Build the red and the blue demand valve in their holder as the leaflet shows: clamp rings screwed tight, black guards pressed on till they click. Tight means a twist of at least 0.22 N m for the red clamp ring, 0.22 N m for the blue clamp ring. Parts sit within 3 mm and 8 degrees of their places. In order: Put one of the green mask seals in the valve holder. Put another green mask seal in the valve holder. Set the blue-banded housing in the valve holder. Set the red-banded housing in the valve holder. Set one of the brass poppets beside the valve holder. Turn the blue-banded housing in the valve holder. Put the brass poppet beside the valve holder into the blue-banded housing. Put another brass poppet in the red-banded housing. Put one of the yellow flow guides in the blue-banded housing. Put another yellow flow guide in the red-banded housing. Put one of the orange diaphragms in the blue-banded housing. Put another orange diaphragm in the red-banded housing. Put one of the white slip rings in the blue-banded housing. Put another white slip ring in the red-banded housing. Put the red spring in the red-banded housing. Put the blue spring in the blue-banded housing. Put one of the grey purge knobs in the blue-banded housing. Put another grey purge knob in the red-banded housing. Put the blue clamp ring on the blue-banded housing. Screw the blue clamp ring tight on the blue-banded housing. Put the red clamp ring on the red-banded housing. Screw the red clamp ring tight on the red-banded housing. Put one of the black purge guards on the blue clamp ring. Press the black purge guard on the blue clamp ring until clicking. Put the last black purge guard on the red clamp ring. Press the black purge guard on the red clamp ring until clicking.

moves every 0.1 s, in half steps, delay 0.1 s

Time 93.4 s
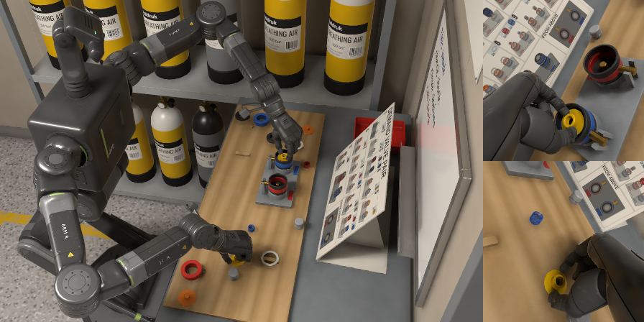C545 R478801458500600500592500538019t515523625i515571626m507544574r490540566l478539559e394744400 L517785542500600501435499576009t515471625i516438626m506456571r490459564l478460558e463711624

Lt501502500i500497500
Lt500503500i499497500
Li499496500
Li499495500
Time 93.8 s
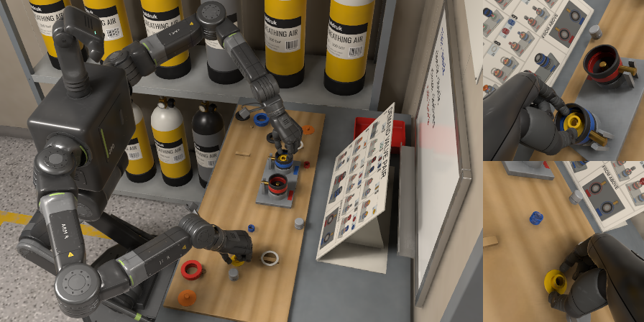C545 R478801458500600500592500538019t515523625i515571626m507544574r490540566l478539559e394744400 L517785542500600501435499576011t515473624i516437626m506456571r490459564l478460558e463711624

Lt500503500
Lt500504500i499494500
hold
Li499494501
Lt500505500i499493501
Lt500506501
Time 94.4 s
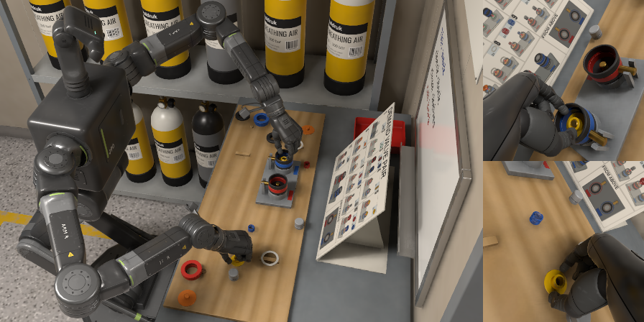C545 R478801458500600500592500538019t515523625i515571626m507544574r490540566l478539559e394744400 L517785542500600501435499576011t515473624i515436625m506456571r490459564l478460558e463711624

Li499492501
Rt500504500i500496500 Lt500499501i499498501m500500503r500501503l501501502
Rt500506500i500491500 Lt500498501i500501501
Rt500506500i500493500 Lt500497501
